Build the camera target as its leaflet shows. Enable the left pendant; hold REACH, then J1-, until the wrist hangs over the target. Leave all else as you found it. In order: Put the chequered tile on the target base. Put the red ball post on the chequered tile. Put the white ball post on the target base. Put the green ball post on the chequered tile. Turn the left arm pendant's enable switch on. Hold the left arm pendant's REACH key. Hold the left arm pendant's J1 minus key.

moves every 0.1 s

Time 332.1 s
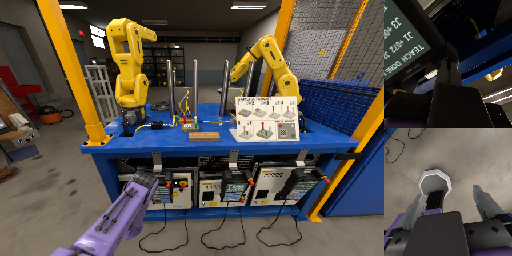C526 R598547280500600500591500458094e591525203 L423670386496483599437424485006e454600324

L500500500497489568500
L500501500497490564500e524511492
L501501501497493545500
L501501501498496524500
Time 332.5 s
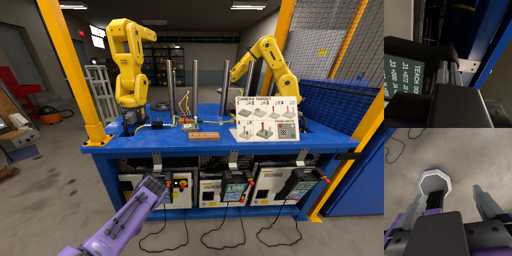C526 R598547280500600501591500458094e591525203 L423670386496483599499401483006e461604322

hold
hold
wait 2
L500501500500500501513
hold
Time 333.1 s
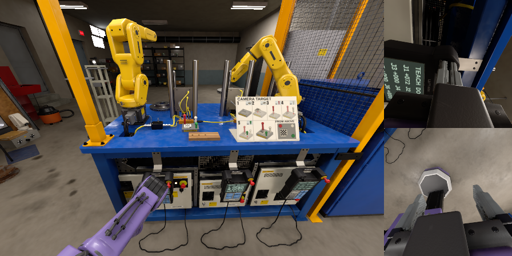C526 R598547280500600500591500458094e591525203 L424670386496483599502401483014e462604322

hold
hold
L501505492499500500500
L504514480497500500500
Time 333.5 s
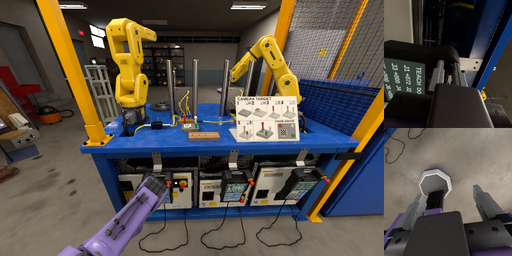C526 R598547280500600500591500458094e591525203 L424670386497483599503401484019e462604322

L508528476493500500495
L513543485488500499500e505516494
L517555498484500499496e506519492
L519563506481500499500e505521491
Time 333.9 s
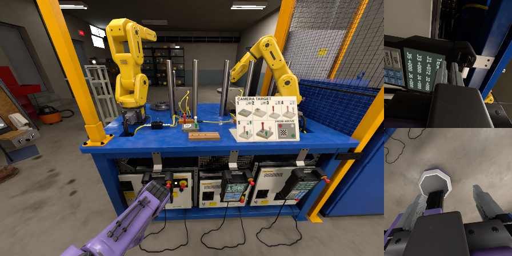C526 R598547280500600500591500458094e591525203 L427683381496495600502400495010e464609320

L520565509480500499500e505523490
L520566508480500499500e503523489
L521566508480500498490e502524488
L521566508479500498500e499524488
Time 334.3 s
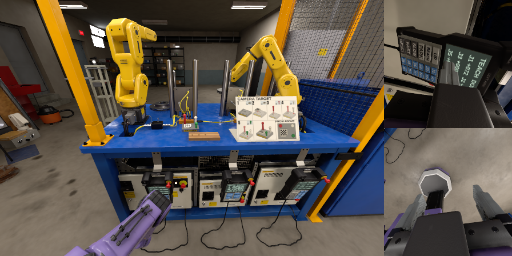C526 R598547280500600500591500458094e591525203 L434705384496516599501401516000e465618316

L518554506482500499500
L511533503
hold
hold
